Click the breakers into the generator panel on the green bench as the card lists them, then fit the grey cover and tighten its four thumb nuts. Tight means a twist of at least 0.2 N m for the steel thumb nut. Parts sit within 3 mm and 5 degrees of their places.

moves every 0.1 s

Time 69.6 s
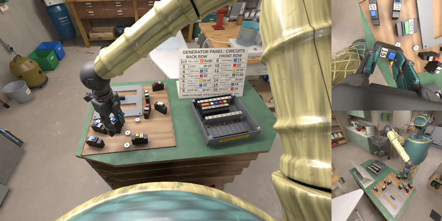C549 R447628349499600500552500585041e547505346 E499548

R549499518500493500500e549502501
R558499522500492500500e558504499
R563499524500491499500e563506497
R567499525500490499500e566508494
R568500525500490500500e567509489
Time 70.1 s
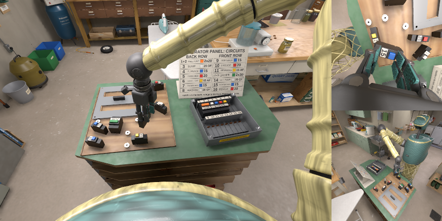C549 R481628362499600500537500593041e580508345 E499548

R568500526500490500500e566511485
R568499526500490499500e563513483
R568499526500490499500e561514480
R568500526500490499500e558515477
R568500527501490499500e555517475
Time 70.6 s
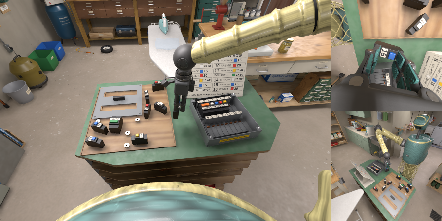C549 R519628376499600500518500598041e616516335 E499548

R568500527501490499500e551517474
R568500527500490499500e547518473
R568501527500490499500e543519473
R568503527500490499500e539520474
R568504527501490499500e534519475
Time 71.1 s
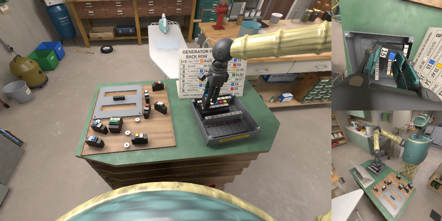C549 R557629391499600500499500600041e642527320 E499548

R565506526501490499500e529519478
R562506525501491499500e524517481
R554506522500492499500e518515486
R545506518500494499500
R534505514501495499500
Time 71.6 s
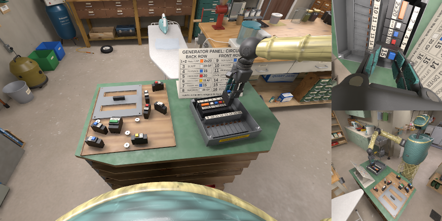C549 R587633403500600499484500599041e654537311 E499548

R524503511501496500500
R514501507
R507500504500499499500
R502499501
hold
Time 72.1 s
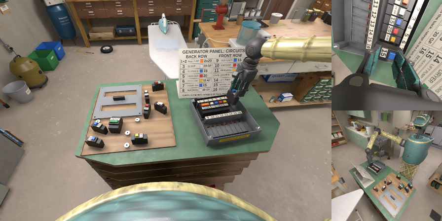C549 R593634405500600500481500598041e656538309 E499548

R499499500
hold
hold
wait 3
R498499500
hold
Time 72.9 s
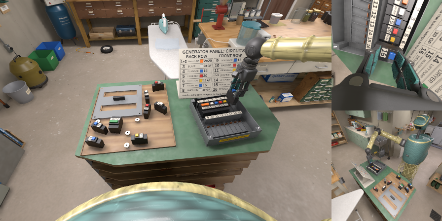C549 R593634405500600500481500598041e656538310 E499548

hold
hold
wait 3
R500510500
R501522500500500501500e502511503
R500529500e501515506
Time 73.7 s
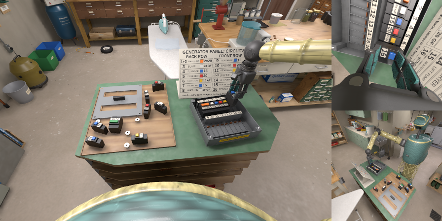C549 R593639405500600500481500598041e656540311 E499548

R500529500e499512507
R499523500e498507506
R498517499e498505505
R499513499e499506504
R500513499
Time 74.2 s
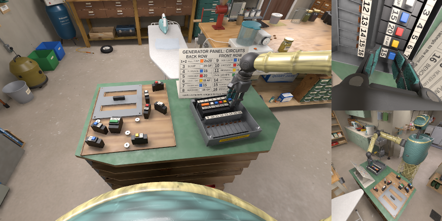C549 R593651406499600500481500598041e655545314 E499548

R500513500
R499511500
R499509499
R500508499
R500502499
